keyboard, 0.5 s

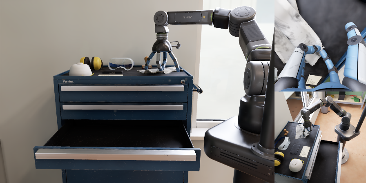R 127 151 1170, 0 100 0, -48 0 -88, 2, tips 0 -9 143, 90 0 145, 0 9 143, -90 0 145. Camera 476, 0 23 97, 100 0 0

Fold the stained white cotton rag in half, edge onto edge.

> a32 r38 w47 q11 x2
